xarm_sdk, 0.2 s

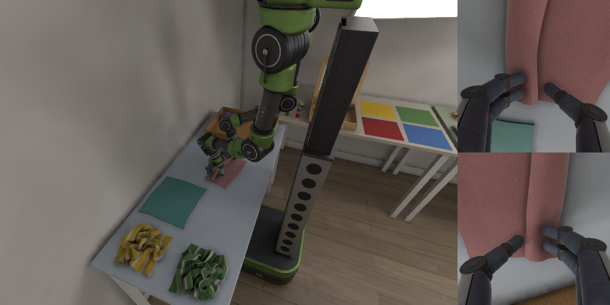R 336 -86 832, 15 -2 -99, 98 -13 15, 25, tips 0 -22 146, 12 20 147, -12 20 147. L 371 92 832, 15 -2 -99, -98 13 -15, 24, tips 0 21 146, 12 -20 147, -12 -20 147. Base. Camera -20 869 1760, 27 -70 -66, -93 -36 0
right.set_servo_cartesian([336.4, -86.4, 831.7, 171.1, -0.1, 82.3])
right.set_gripper_position(166)
right.move_thumb(0.0, -21.5, 145.5)
right.move_index(11.5, 20.2, 146.8)
right.move_middle(-11.5, 20.0, 146.6)
left.set_servo_cartesian([370.7, 92.2, 831.7, -171.3, -0.1, -97.6])
left.set_gripper_position(165)
left.move_thumb(0.0, 21.4, 145.6)
left.move_index(11.5, -20.3, 146.6)
left.move_middle(-11.5, -20.1, 146.7)
base.move(0.0, 0.0, 0.0)

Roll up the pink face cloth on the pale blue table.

right.set_servo_cartesian([332.9, -86.1, 845.8, 171.8, 0.2, 82.3])
right.set_gripper_position(334)
right.move_thumb(0.0, -34.2, 145.5)
right.move_index(11.5, 32.1, 146.7)
right.move_middle(-11.5, 31.8, 146.6)
left.set_servo_cartesian([367.4, 92.5, 844.8, -172.0, 0.2, -97.6])
left.set_gripper_position(339)
left.move_thumb(0.0, 34.0, 145.6)
left.move_index(11.5, -33.1, 146.7)
left.move_middle(-11.5, -33.5, 146.3)
